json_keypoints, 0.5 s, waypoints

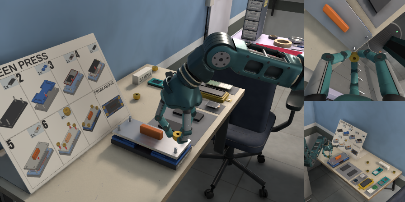R 500 57 944, 1 0 -100, -100 8 -1, 22, tips 0 -19 152, 16 9 152, -17 10 152. Base. Camera 468 688 1392, 14 -86 -49, -98 -18 3
{"arm": {"points": [498.9, 56.4, 1064.2, 520.5, 55.2, 944.3, 478.9, 58.4, 944.1], "thumb": [0.0, -18.6, 152.2], "index": [16.2, 9.3, 151.6], "middle": [-17.5, 10.1, 151.7]}, "base": [0.0, 0.0, 0.000]}

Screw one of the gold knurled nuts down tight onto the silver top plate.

{"arm": {"points": [501.4, 56.0, 1063.1, 515.1, 55.4, 943.2, 488.7, 57.4, 943.1], "thumb": [0.0, -12.4, 149.7], "index": [7.5, 3.7, 147.5], "middle": [-10.2, 3.9, 147.7]}}
